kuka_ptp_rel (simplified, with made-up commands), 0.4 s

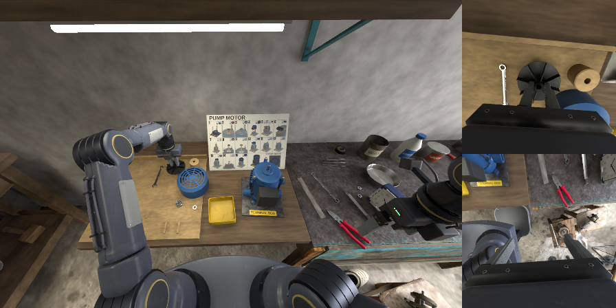R joints -27 -40 -23 115 -36 103 1, 173 -380 1172, 0 0 -100, 0 -100 0, 104. L joints 4 52 -4 64 -18 62 2, 604 277 930, -1 -1 -100, 0 -100 1, 21. Torso joints 561. Base. Camera 52 -3 1575, 69 -2 -73, -3 -100 0

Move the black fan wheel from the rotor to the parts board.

L: PTP_REL {A1 0.77, A2 2.13, A3 -0.24, A4 0.35, A5 -0.13, A6 -2.66, A7 0.03}
L: GRIP(0.0)
